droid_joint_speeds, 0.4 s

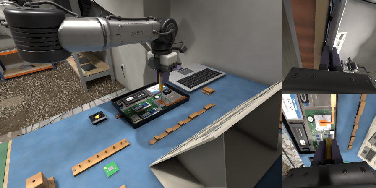R joints 85 33 -94 87 86 -83 -4, 584 -165 143, 1 0 -100, 85 -52 0, 16. L joints 53 43 -94 70 -121 -36 100, 639 231 12, 75 -66 0, 0 0 100, 5. Torso joints 295. Base. Camera 659 -672 406, -26 80 -54, 96 26 -7

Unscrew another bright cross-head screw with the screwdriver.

[0.01, -0.10, 0.00, -0.01, -0.01, -0.02, 2.19, 1.00, 0.00, 0.01, 0.01, 0.02, 0.01, 0.01, -0.01, 1.00, -0.005, 0.000, 0.000, 0.000]
